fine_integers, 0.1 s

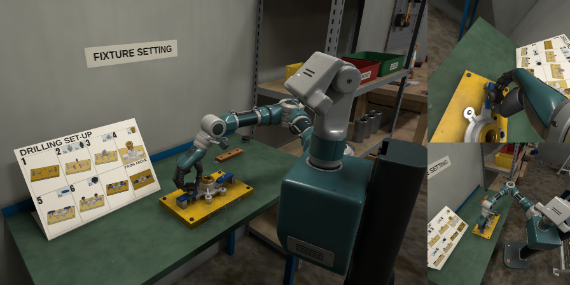R 491 -69 99, -1 -1 -100, 47 88 -1, 36, tips 15 21 124, 24 72 125, 6 73 125, -10 41 58, -21 40 52. Base. Camera -58 656 678, 48 -77 -42, -85 -53 0
49143,-6883,9887,-7558,-30438,126,3621,1522,2125,12440,2380,7187,12534,597,7306,12549,-951,4054,5766,-2128,4009,5205,0,0,0

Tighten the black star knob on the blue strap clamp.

49155,-6866,9843,-13095,-28460,89,2145,1660,3657,12125,2301,6387,12360,599,6294,12262,-1052,4144,5676,-2096,4019,5183,-8,-3,-5
